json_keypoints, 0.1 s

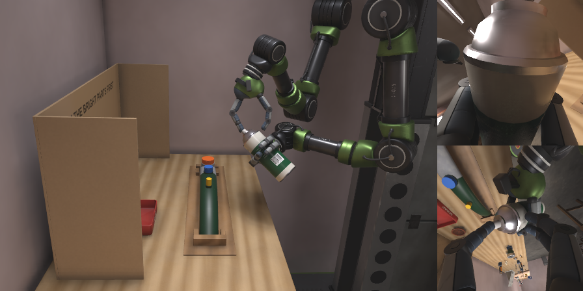R 418 180 286, -11 35 -93, -98 13 16, 51, tips 0 -35 145, 12 33 146, -12 33 147. L 400 262 237, 32 89 33, 64 5 -76, 3, tips 0 11 142, 12 -10 143, -12 -8 143. Base. Camera 589 1213 609, -6 -93 -35, -100 6 4
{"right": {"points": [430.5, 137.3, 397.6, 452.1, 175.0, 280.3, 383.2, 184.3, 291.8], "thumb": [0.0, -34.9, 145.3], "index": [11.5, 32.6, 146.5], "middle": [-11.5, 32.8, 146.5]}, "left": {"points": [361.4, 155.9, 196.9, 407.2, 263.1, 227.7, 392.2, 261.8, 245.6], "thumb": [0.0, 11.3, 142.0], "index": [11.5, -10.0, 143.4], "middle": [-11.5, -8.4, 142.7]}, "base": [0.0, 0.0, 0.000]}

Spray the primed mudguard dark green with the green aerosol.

{"right": {"points": [429.1, 97.1, 396.4, 440.7, 137.9, 280.8, 386.7, 144.6, 291.0], "thumb": [0.0, -25.5, 143.9], "index": [11.5, 32.8, 146.4], "middle": [-11.5, 33.1, 146.5]}, "left": {"points": [365.6, 113.3, 203.7, 409.3, 220.6, 236.3, 396.4, 219.4, 251.6], "thumb": [0.0, -5.1, 134.4], "index": [11.5, -3.0, 141.4], "middle": [-11.5, -0.8, 140.3]}, "base": [-0.2, -0.2, 0.000]}
